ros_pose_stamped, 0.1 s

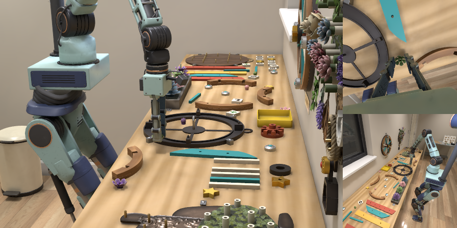R 377 -340 858, 0 0 -100, -12 -99 0, 34. Base. Camera 647 -1826 1368, -15 95 -29, 99 15 -3
pose: {position: {x: 0.3770, y: -0.3397, z: 0.8582}, orientation: {x: -0.998, y: 0.058, z: 0.001, w: 0.002}}
gripper: {position: 0.0339}
base: {forward: 0.0000, left: 0.0000, turn_left: 0.000}

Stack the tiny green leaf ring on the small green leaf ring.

pose: {position: {x: 0.3786, y: -0.3174, z: 0.8996}, orientation: {x: -0.998, y: 0.060, z: 0.001, w: 0.003}}
gripper: {position: 0.0320}
base: {forward: -0.0001, left: 0.0000, turn_left: 0.000}
